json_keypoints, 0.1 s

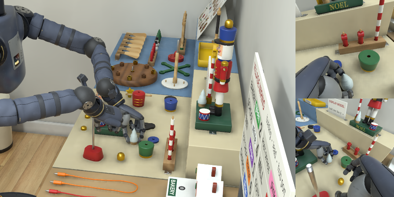R 500 -257 143, -16 40 -90, 93 38 0, 26, tips 15 18 124, 15 76 125, 6 43 74, -10 41 66, -21 39 60. L 584 -106 20, 8 -43 -90, -98 -17 0, 15, tips 15 -25 124, 15 -67 125, 6 -44 69, -10 -40 61, -21 -39 55. Base. Camera 668 -1728 953, -2 90 -42, 100 5 5
{"right": {"points": [519.6, -306.0, 250.5, 478.6, -266.2, 142.5, 521.7, -248.7, 142.5], "thumb": [15.0, 18.2, 124.4], "index": [15.3, 75.8, 125.4], "middle": [6.2, 43.4, 74.0], "ring": [-9.5, 40.6, 66.2], "little": [-20.9, 38.7, 59.7]}, "left": {"points": [574.6, -54.8, 128.2, 566.4, -109.2, 20.0, 601.3, -103.0, 20.1], "thumb": [15.1, -25.1, 124.2], "index": [15.3, -67.3, 125.1], "middle": [6.3, -43.7, 69.1], "ring": [-9.8, -39.8, 61.4], "little": [-20.6, -39.4, 55.0]}, "base": [0.0, 0.0, 0.000]}

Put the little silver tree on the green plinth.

{"right": {"points": [519.9, -306.3, 250.4, 478.8, -266.6, 142.3, 521.9, -249.1, 142.4], "thumb": [15.1, 18.0, 124.4], "index": [15.3, 75.4, 125.4], "middle": [6.1, 43.4, 73.7], "ring": [-9.6, 40.7, 65.8], "little": [-20.7, 38.7, 59.8]}, "left": {"points": [573.8, -54.6, 135.0, 572.9, -107.7, 26.9, 593.3, -104.1, 26.9], "thumb": [15.2, -31.6, 122.4], "index": [16.3, -59.3, 123.1], "middle": [6.3, -43.7, 66.1], "ring": [-9.8, -40.3, 58.5], "little": [-20.3, -39.5, 53.8]}}
